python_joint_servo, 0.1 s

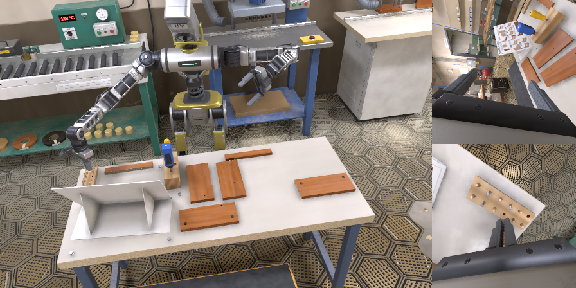R joints 48 45 -24 50 48 -94 -156, 501 -507 83, 0 0 -100, -60 -80 0, 5. L joints 91 90 -75 114 133 -44 50, 451 268 420, 58 -73 -37, -21 30 -93, 110. Torso joints 462. Base. Camera 1779 211 1194, -79 -5 -62, -1 100 -7
right.servo_j([0.839, 0.789, -0.428, 0.881, 0.838, -1.639, -2.723])
right.gripper.move(0.005)
left.servo_j([1.593, 1.570, -1.313, 1.993, 2.320, -0.774, 0.881])
left.gripper.move(0.110)
torso.move(0.462)
base.move(0.000, 0.000, 0.000)

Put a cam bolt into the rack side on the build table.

right.servo_j([0.838, 0.789, -0.428, 0.883, 0.838, -1.639, -2.722])
right.gripper.move(0.000)
left.servo_j([1.593, 1.571, -1.313, 1.992, 2.322, -0.774, 0.878])
base.move(0.000, 0.000, 0.010)
